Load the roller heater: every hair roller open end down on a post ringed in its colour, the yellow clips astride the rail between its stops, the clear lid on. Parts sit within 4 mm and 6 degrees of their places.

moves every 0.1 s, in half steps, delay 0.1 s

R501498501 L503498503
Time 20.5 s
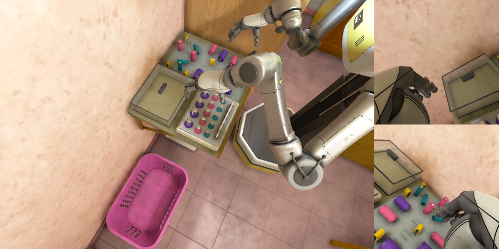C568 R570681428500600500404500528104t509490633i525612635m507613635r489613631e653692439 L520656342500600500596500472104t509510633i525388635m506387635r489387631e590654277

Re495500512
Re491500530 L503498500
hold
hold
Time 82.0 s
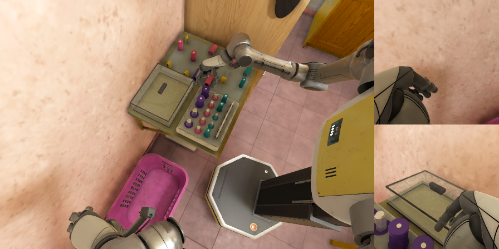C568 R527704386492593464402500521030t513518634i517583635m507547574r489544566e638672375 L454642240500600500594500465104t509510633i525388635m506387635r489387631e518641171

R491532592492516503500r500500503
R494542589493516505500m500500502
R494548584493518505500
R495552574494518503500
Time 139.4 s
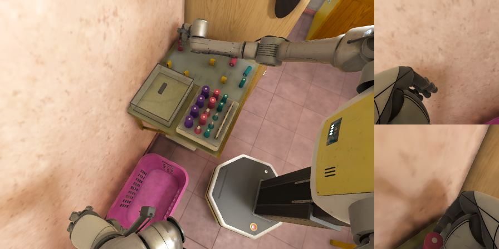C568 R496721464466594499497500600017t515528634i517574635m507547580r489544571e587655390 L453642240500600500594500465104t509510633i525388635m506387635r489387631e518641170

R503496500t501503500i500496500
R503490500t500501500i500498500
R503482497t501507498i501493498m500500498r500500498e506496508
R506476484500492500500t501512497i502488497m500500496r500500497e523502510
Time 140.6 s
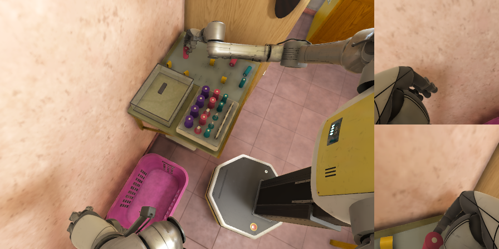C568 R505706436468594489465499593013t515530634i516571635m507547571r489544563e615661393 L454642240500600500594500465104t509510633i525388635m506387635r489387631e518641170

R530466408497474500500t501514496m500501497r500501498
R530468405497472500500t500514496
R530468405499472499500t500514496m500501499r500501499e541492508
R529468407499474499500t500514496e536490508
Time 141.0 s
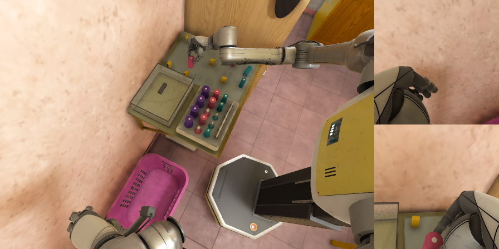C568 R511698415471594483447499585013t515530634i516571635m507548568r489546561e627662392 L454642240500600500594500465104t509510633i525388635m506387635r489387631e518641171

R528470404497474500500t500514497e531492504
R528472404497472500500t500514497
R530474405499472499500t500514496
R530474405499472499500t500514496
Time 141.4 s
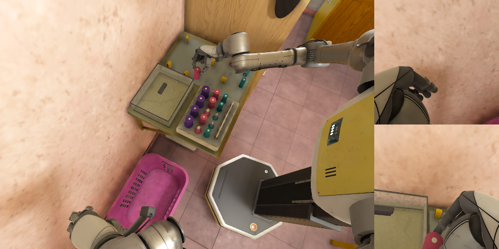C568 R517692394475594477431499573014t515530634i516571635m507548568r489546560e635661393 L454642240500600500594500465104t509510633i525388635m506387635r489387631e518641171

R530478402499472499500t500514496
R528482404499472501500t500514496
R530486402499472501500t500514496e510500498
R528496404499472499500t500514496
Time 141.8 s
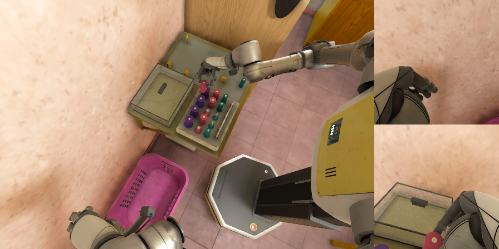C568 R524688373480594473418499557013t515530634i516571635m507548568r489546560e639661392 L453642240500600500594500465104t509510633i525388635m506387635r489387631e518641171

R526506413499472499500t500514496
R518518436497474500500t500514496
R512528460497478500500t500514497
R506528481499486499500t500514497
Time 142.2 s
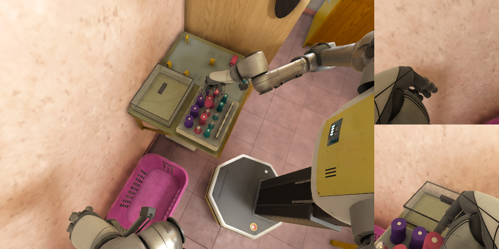C568 R529690356486594469408499540013t515530634i516571635m507548568r489546560e641662391 L453642240500600500594500465104t509510633i525388635m506387635r489387631e518641171

R503522494t499514496
R503512500t499514496
R503504500t499514496
Rt499514496
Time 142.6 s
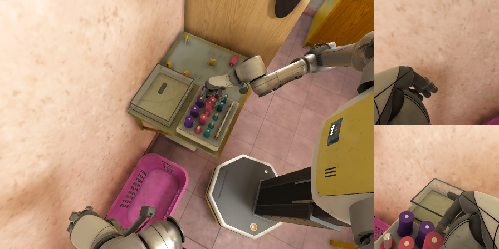C568 R529695355488594468407500536013t515530634i516571635m507548568r489546560e642662390 L453642240500600500594500465104t509510633i525388635m506387635r489387631e518641171

Rt499514496
Rt499514496
Rt499514496
R501500501t499514496
Rt499514496
R501498501t499514496
Rt499514496
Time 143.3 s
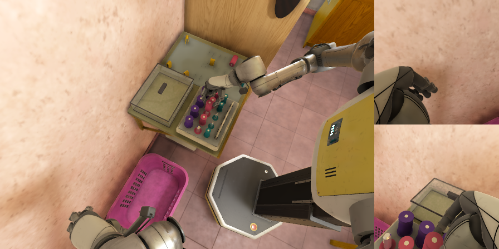C568 R529695355488594468407500536013t515530634i516571635m507548568r489546560e642662390 L453642240500600500594500465104t509510633i525388635m506387635r489387631e518641171

Rt499514496
Rt499514496
R503500500500500503500t499514496
R506504500499500504500t499514496
R506512500499500504500t499514496
R503522500t499514496
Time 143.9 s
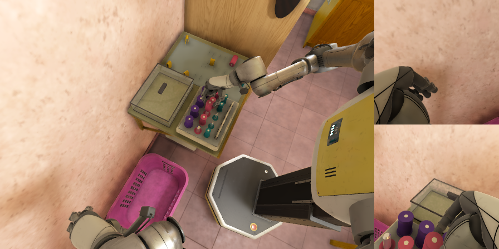C568 R529696355486594468407499536013t515530634i516571635m507548568r489546560e644662390 L453642240500600500594500465104t509510633i525388635m506387635r489387631e518641171

R501526499t499514496
R503528500t498514496
R503526500t498514496
R503526500t498514496
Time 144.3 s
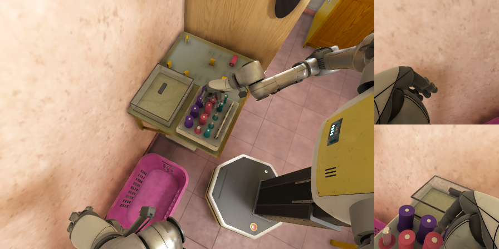C568 R530702355486594468407498536013t515530634i516571635m507548568r489546560e645663387 L453642240500600500594500465104t509510633i525388635m506387635r489387631e518641171

R501524499t498514496
R503522500t498514496
R501518501t498514496
R501512501t498514496
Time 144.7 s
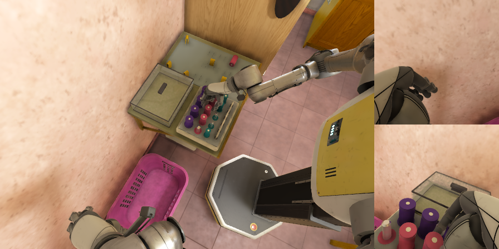C568 R530707355486594468407498536013t515530634i516571635m507548568r489546560e646665385 L453642240500600500594500465104t509510633i525388635m506387635r489387631e518641171

R503506500t498514496
Rt498514496
Rt498514496
Rt498514496
Rt498514496
Rt499507498i501493498
R501500499t500499500i500499500
Ri500501500
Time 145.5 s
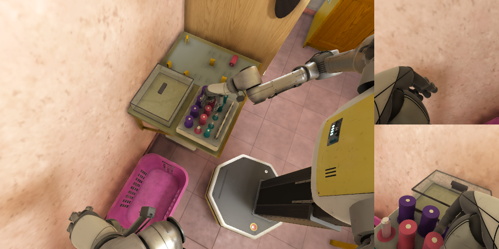C568 R530709355486594468407498536014t515529634i516571635m507548568r489546560e647665384 L453642240500600500594500465104t509510633i525388635m506387635r489387631e518641171

R501500501
R501496501t500500499i500501500
R503488500t500499500i500501500
R503478503504500498500t499495500i500505500m500500501r500500501
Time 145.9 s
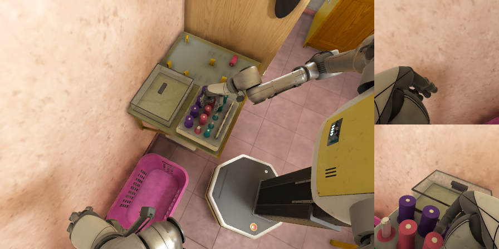C568 R529708355486594468407498536017t515528634i516573635m507548568r489546560e646665384 L453642240500600500594500465104t509510633i525388635m506387635r489387631e518641171

R506468508510502495500t499494500i500506500m500499506r500498505e488490519
R515464525517502494500r500499506
R526468551522502491500m500500507r500499506
R537480572526502486500i500501500m500500506r500499506
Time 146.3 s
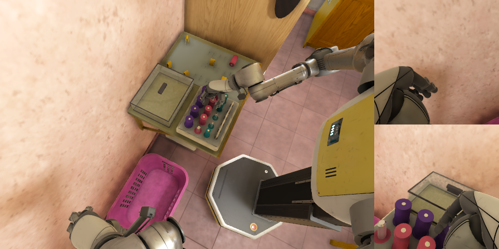C568 R531703358488596475407498537025t514522634i516579635m507547573r489545565e645663387 L453642240500600500594500465104t509510633i525388635m506387635r489387631e518641171

R542492585528502487500m500500505
R543504589528502487500t500500501r500499503
R543512586528504487500m500500502e521462533
R543516586528504487500
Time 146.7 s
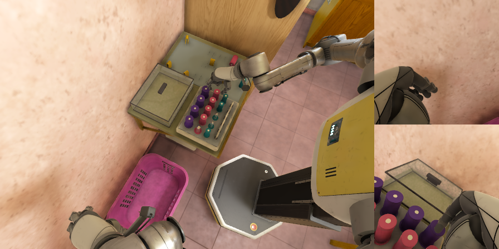C568 R540701376497600495408499538026t514521634i516580635m507547579r489543571e650655395 L454642240500600500594500465104t509510633i525388635m506387635r489387631e518641171

R543522586526502486500
R543524586528502487500
R543528586528504487500
R543530583528504487500
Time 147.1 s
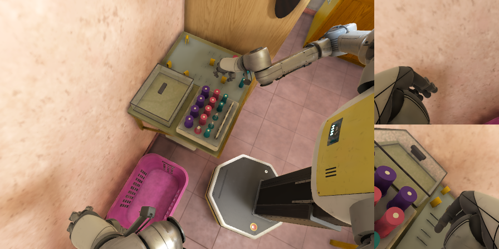C568 R549705396507599515408500540025t514522634i516580635m507547580r489543571e655647400 L453642240500600500594500465104t509510633i525388635m506387635r489387631e518641171

R542532582526502489500e510484509
R542536582526502489500e507488507
R540540583528504487500e503496500
R537542578528504487500e498504496
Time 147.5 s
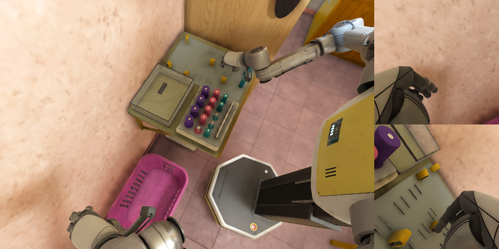C568 R559713416516593534409500542025t514522634i516580635m507547580r489543571e658644402 L454642240500600500594500465104t509510633i525388635m506387635r489387631e518641171

R536544571526502489500
R531542558524502489500
R522538542519502491500
R512532525514502494500
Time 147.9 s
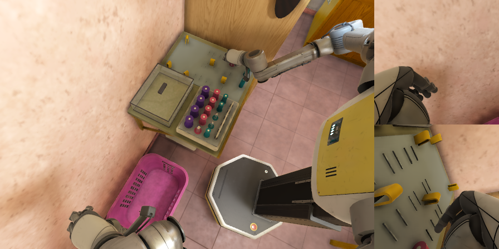C568 R567722433525583550410500544025t514522634i516580635m507547580r489543571e658646400 L454642241500600500594500465104t509510633i525388635m506387635r489387631e518641171

R508526512511502497500
R504520504508500497500
R503514500
R501508499
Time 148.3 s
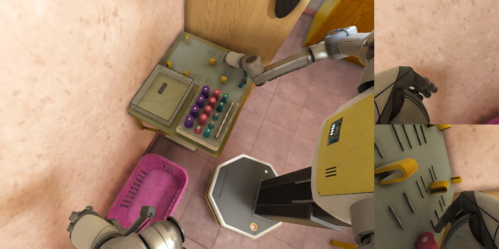C568 R569728437529577557411500545025t514522634i516580635m507547580r489543571e656650398 L454642241500600500594500465104t509510633i525388635m506387635r489387631e518641171

hold
R501500499
hold
hold
hold
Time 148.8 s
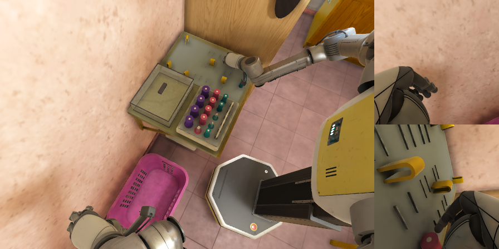C568 R569730437529576557411500545025t514522634i516580635m507547580r489543571e655651397 L454642241500600500594500465104t509510633i525388635m506387635r489387631e518641171

R501500499t500502500i500499500
R501502499t501506500i500495500
R501502499
Rt501505500i500495500
R501500499t501505500i500495500
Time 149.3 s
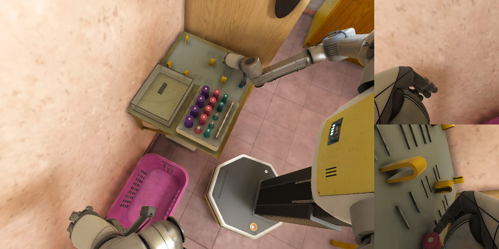C568 R569730437529576557411500545018t515527634i516576635m507547580r489543571e655651397 L454642241500600500594500465104t509510633i525388635m506387635r489387631e518641171

Rt501505500i500495500
Rt501505500i500495500
Rt500504499
R503498500t501509497i502491497m500500497r500501498
R503496500t501514496i502486496r500500497
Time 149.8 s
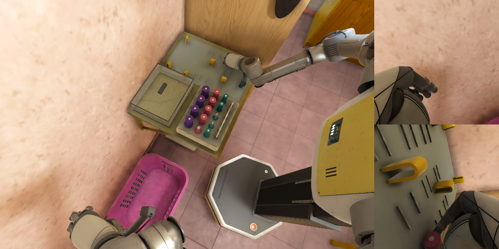C568 R569731437529576557411500545014t515530635i516573636m507547580r489543571e655651397 L454642240500600500594500465104t509510633i525388635m506387635r489387631e518641171

R503490500t501514496m500500496r500500497
R501482499499500501500t501515496i502486496m500500497r500500497
R500470497494498503500t501515496m500500497r500500497
R500456494489498503500t501514496m500500497r500500497e511466526
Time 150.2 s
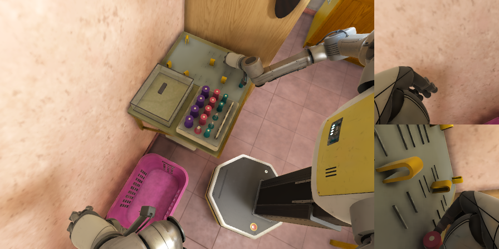C568 R569729437529577557411500545012t515531634i516571635m507547576r489544567e656650397 L454642241500600500594500465104t509510633i525388635m506387635r489387631e518641171

R495436485480496504500t501514496m500500497r500501497e514448538
R487422472473492505500t501514496m500500497r500501497e516436542
R478418456469492507500t501514496m500500497r500501497e509436541
R472422442468492506500t501514496m500500497
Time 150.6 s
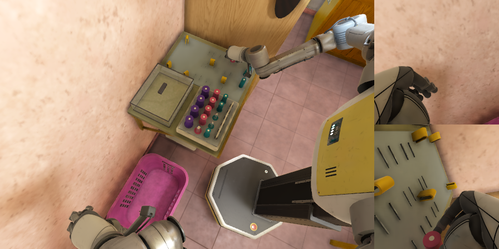C568 R567716433524585547409503541012t515531634i517571635m507547572r489544563e660639404 L454642241500600500594500465104t509510633i525388635m506387635r489387631e518641171

R469430431465490506500t501514496m500501497r500501498
R464440424465492506500t501514496
R463450420466492507500t501514496r500502499
R460454420466492507500t501514496
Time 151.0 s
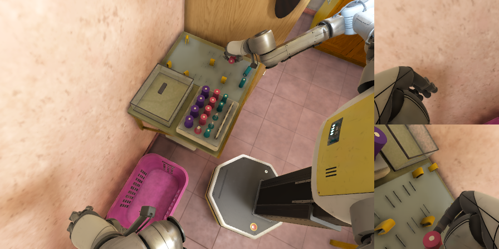C568 R560702418518595526406508534013t515531634i517571635m507548568r489546561e659629411 L454642241500600500594500465104t509510633i525388635m506387635r489387631e518641171

R460460417466490507500t501514496
R458466415466490507500t501514496
R457472414466492507500t501514496e466506510
R458476413465492509500t501514496
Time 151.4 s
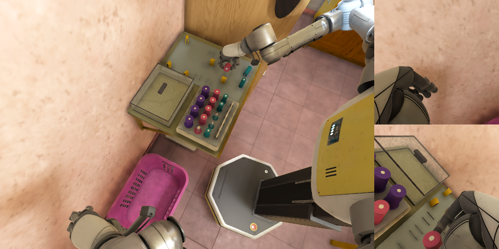C568 R550694399511599503404510525013t515531634i517571635m507548568r489547560e654628414 L454642241500600500594500465104t509510633i525388635m506387635r489387631e518641171

R457478411464492507500t501514496
R457482411466492507500t501514496
R455486410466492507500t501514496
R455490410465490509500t501514496
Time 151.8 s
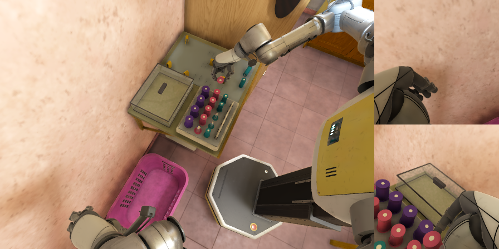C568 R541689379507597479402511517013t515531634i517571635m507548568r489547560e647632414 L454642241500600500594500465104t509510633i525388635m506387635r489387631e518641171

R455492413465490509500t501514496
R455496413466492507500
R455500410466492507500
R457504411465492509500
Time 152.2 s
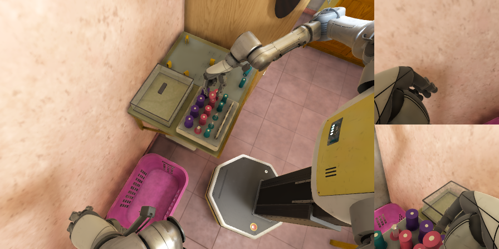C568 R530688359504589455401508507013t515531634i517571635m507548568r489547560e637641411 L454642240500600500594500465104t509510633i525388635m506387635r489387631e518641171

R457510414464492507500
R460516422465492509500
R469522439468492508500
R480526460472494507500
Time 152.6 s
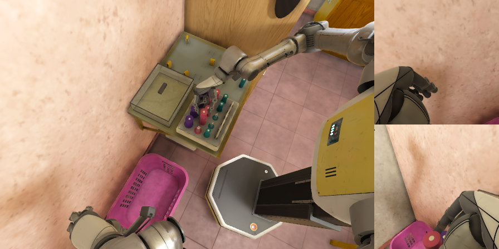C568 R521689339504575434400504498013t515531634i517571635m507548568r489547560e628651404 L453642240500600500594500465104t509510633i525388635m506387635r489387631e518641171

R491526481482496505500
R497522494492500503500
R501512499
R503504500
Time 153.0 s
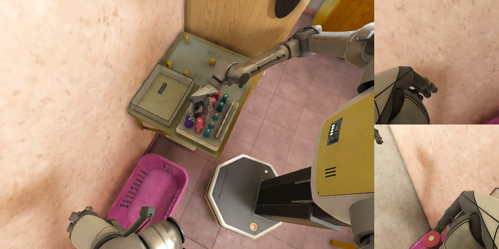C568 R518694333504564424400500495013t515531634i517571635m507548568r489547560e624653402 L453642240500600500594500465104t509510633i525388635m506387635r489387631e518641171

hold
hold
R504504501501500501500
R507510501503500503500
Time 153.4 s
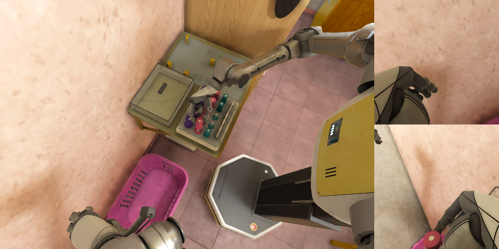C568 R518695333503564424400499495013t515531634i517571635m507548568r489547560e625654402 L453642240500600500594500465104t509510633i525388635m506387635r489387631e518641171

R506518500503500503500
R503526500504500501500
R501524499513500501500
R501518496526500502500
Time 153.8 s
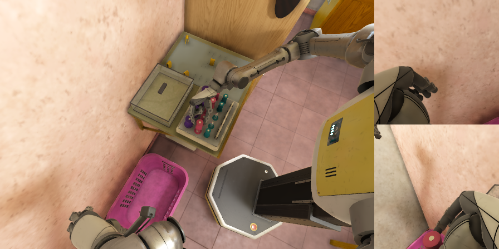C568 R518700334503567426400498495013t515531634i517571635m507548568r489547560e625655401 L454642240500600500594500465104t509510633i525388635m506387635r489387631e518641171

R503514494534500501500
R502512491537502501500
R504514493538502503500
R503514494538500503500
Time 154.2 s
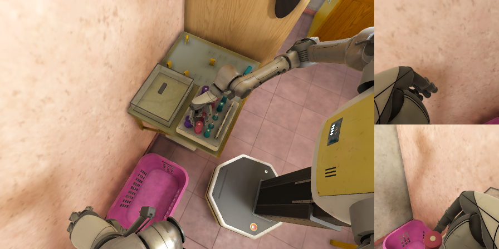C568 R518704333502584445400499495013t515531634i517571635m507548568r489547560e626660395 L453642240500600500594500465104t509510633i525388635m506387635r489387631e518641171

R501512493538500503500
R501512493538502503500
R503508494538500503500
R503504494536500503500
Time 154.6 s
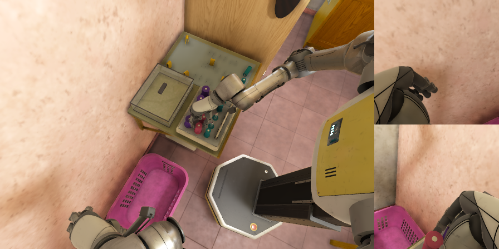C568 R518708333500596471400498496013t515531634i517571635m507548568r489547560e624666387 L453642240500600500594500465104t509510633i525388635m506387635r489387631e518641171

R501500496523500502500
hold
hold
hold
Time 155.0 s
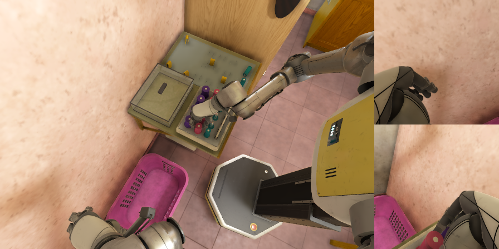C568 R518709332499599484400498495013t515531634i517571635m507548568r489547560e622669383 L453642240500600500594500465104t509510633i525388635m506387635r489387631e518641171

hold
R503500500t502511497i501490497
R503502500t500504499i500496499
Rt500499500i500501500
R501498501
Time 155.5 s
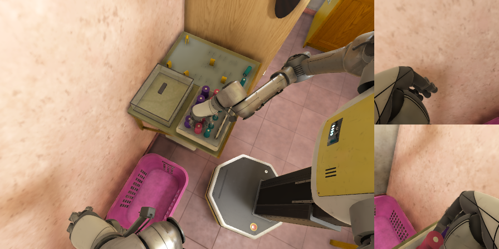C568 R518709332499599484400498495013t515530634i517572635m507548568r489547560e622669383 L453642240500600500594500465104t509510633i525388635m506387635r489387631e518641171

R501492501i500501500
R503482500t500499500
R506470503503500500500t499497500i500503500
R510464509508502500500
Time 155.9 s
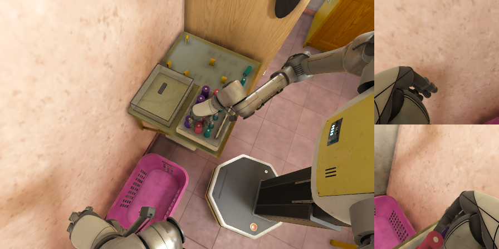C568 R518707333499599484400498495016t515529634i516574635m507548568r489547560e621668383 L453642240500600500594500465104t509510633i525388635m506387635r489387631e518641171

R530464530517502499500m500499502r500499502
R550468552523502499500t500498500m500499506r500498505
R565480565525504499500m500500506r500499506
R571488573525504499500m499500507r500499506
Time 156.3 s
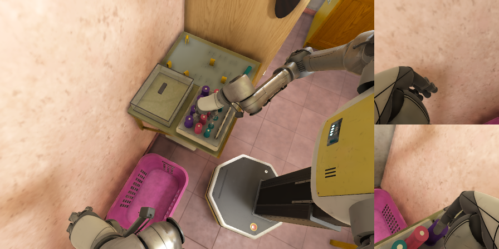C568 R524700339499600496400499496020t515526634i517576635m507547571r489546563e624666388 L453642240500600500594500465104t509510633i525388635m506387635r489387631e518641171

R571494576525504499500m499500506r500499505e565464538
R571500576525504499500m500499504r500498504e567460537
R570504575525504499500m500500502
R570508575524504498500m500500501
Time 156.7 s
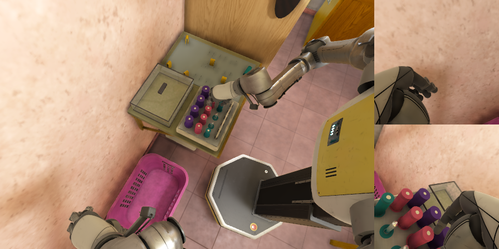C568 R539698356499599515400500499020t514525634i517576635m507547579r489544570e639658395 L454642240500600500594500465104t509510633i525388635m506387635r489387631e518641171

R571510573524502498500m500500501r500500501
R571514573525502499500
R570516575525504499500
R568520573525504499500e563452509
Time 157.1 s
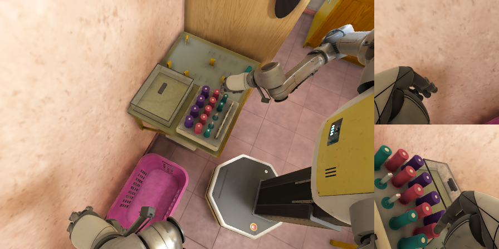C568 R554700374501595532400500502020t514525634i517576635m507547580r489543571e656648399 L454642240500600500594500465104t509510633i525388635m506387635r489387631e518641171

R568526573525504499500e558454505
R567532569525504499500e554464495
R562538565524504500500
R556542557524504500500
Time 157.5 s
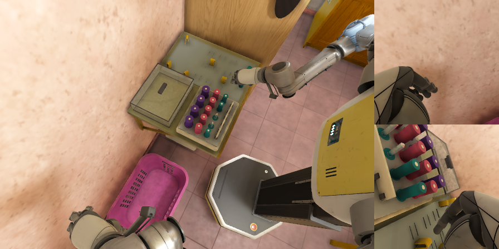C568 R569706391503587549400501505020t514525634i517576635m507547580r489543571e670638400 L454642240500600500594500465104t509510633i525388635m506387635r489387631e518641171

R541544541520502499500
R527540524515502498500
R513534512511502500500
R506528503508502500500
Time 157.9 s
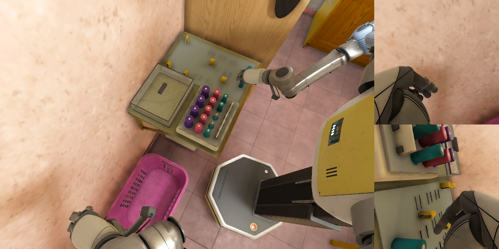C568 R578715401504579561400500507020t514525634i517576635m507547580r489543571e676638395 L454642240500600500594500465104t509510633i525388635m506387635r489387631e518641171

R503520500
R503512500
Re496500504
R501500499
